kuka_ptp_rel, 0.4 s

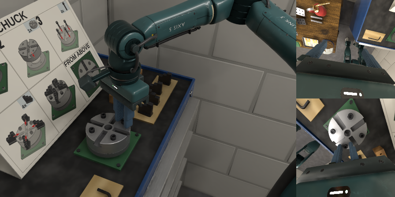R joints 106 41 -106 100 -79 82 169, 470 -183 77, 0 0 -100, 92 -39 0, 22. L joints -32 138 50 92 130 -95 37, 435 259 285, 0 0 -100, 0 -100 0, 110. Torso joints 444. Base. Camera 245 275 552, 27 -73 -63, -92 -38 6

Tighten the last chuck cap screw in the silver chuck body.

R: PTP_REL {A1 -1.15, A2 0.29, A3 1.57, A4 0.14, A5 -0.80, A6 0.90, A7 -22.65}
